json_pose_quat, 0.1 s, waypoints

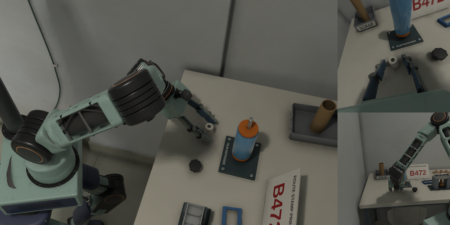R 494 90 28, 66 -30 -68, -41 -91 1, 56. Base. Camera 294 -575 1116, 7 56 -83, 99 -12 -1
{"arm": {"position": [0.494, 0.090, 0.028], "rotation": [0.086, 0.897, -0.191, 0.389], "gripper": 0.056}, "base": [0.000, 0.000, 0.000]}

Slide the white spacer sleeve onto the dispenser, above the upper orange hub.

{"arm": {"position": [0.493, 0.090, 0.029], "gripper": 0.016}, "base": [0.001, 0.000, 0.000]}
